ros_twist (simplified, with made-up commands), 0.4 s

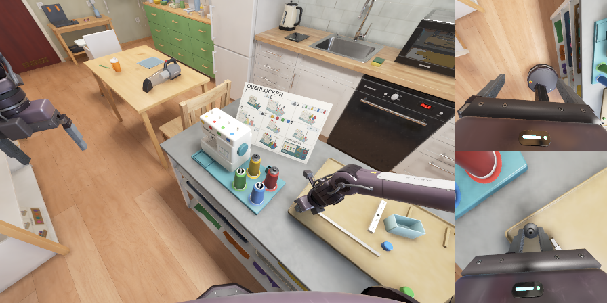R 425 -337 24, 21 5 -98, 23 -97 0, 29. L 466 383 397, -4 0 -100, 29 -96 -1, 110. Base. Head -6 48. Camera 134 -8 729, 66 -6 -75, -10 -100 0

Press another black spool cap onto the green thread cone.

right_twist: {linear: {x: 0.000, y: 0.001, z: -0.002}, angular: {x: 0.00, y: 0.00, z: 0.00}}
right_gripper: {position: 0.000}
left_twist: {linear: {x: 0.000, y: 0.000, z: 0.000}, angular: {x: 0.00, y: 0.00, z: 0.00}}
left_gripper: {position: 0.110}
cmd_vel: {linear: {x: 0.000, y: 0.000}, angular: {z: 0.000}}
head: {pan: 0.00, tilt: 0.00}
